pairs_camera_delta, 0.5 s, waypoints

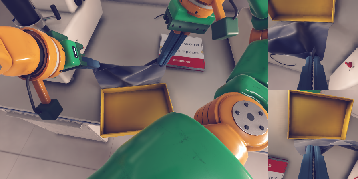R 76 -79 351, -23 50 84, -97 -1 -25, 2. L -105 -63 343, 21 -10 97, -95 19 23, 2. Camera 1298, 0 -50 -87

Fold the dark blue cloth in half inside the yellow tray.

R: position x=+22 y=+48 z=-58 rotation rx=-1.0 ry=-0.6 rz=+0.2 grip=+3 | L: position x=+23 y=+45 z=-58 rotation rx=-7.0 ry=-0.5 rz=+2.7 grip=-2
